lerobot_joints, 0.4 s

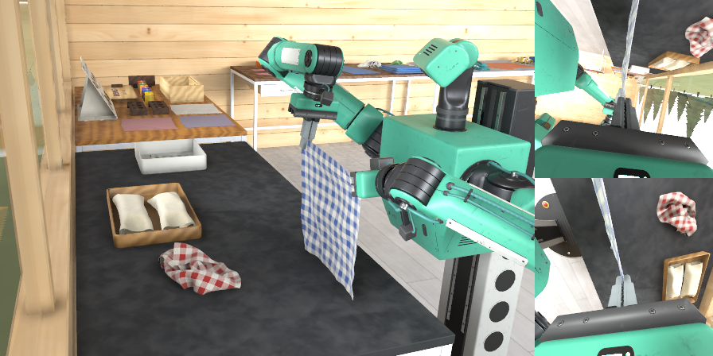R joints 129 33 -87 120 -57 100 -2, 389 -106 287, 13 -11 -99, 99 1 13, 2. L joints 91 80 -69 130 154 -50 -50, 390 174 287, -1 -95 -30, 100 -1 -1, 2. Torso joints 494. Base. Camera 905 1086 649, -31 -89 -33, -95 32 2
{"right_j1.pos": 129.5, "right_j2.pos": 33.2, "right_j3.pos": -87.4, "right_j4.pos": 119.5, "right_j5.pos": -56.8, "right_j6.pos": 100.2, "right_j7.pos": -2.3, "right_grip.pos": 2, "left_j1.pos": 90.7, "left_j2.pos": 79.9, "left_j3.pos": -69.1, "left_j4.pos": 130.3, "left_j5.pos": 154.3, "left_j6.pos": -50.5, "left_j7.pos": -50.0, "left_grip.pos": 2, "t1.pos": 493.6, "forward.pos": 0.0, "left.pos": 0.0, "turn_left.pos": 0.0}

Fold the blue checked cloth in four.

{"right_j1.pos": 122.5, "right_j2.pos": 32.8, "right_j3.pos": -91.4, "right_j4.pos": 115.4, "right_j5.pos": -62.0, "right_j6.pos": 98.7, "right_j7.pos": -7.5, "right_grip.pos": 0, "left_j1.pos": 87.0, "left_j2.pos": 75.5, "left_j3.pos": -74.2, "left_j4.pos": 123.8, "left_j5.pos": 153.2, "left_j6.pos": -51.5, "left_j7.pos": -54.7, "left_grip.pos": 1, "t1.pos": 494.9, "forward.pos": 0.0, "left.pos": 0.1, "turn_left.pos": 0.0}
